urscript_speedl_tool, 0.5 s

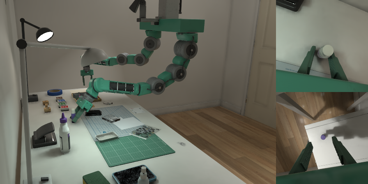R -454 562 2217, 9 98 -19, -91 0 -41, 60. L -360 534 1291, -56 77 -30, -47 0 88, 38. Base. Camera 1298, 0 27 96, 100 -2 0

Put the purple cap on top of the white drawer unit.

speedl(in_tool([0.000, 0.000, 0.000, 0.00, 0.00, 0.00]), a=5) # right
rq_move(108) # right
speedl(in_tool([-0.011, 0.001, -0.050, 0.00, 0.00, 0.00]), a=5) # left
rq_move(110) # left
set_base([0.000, 0.000, 0.000])
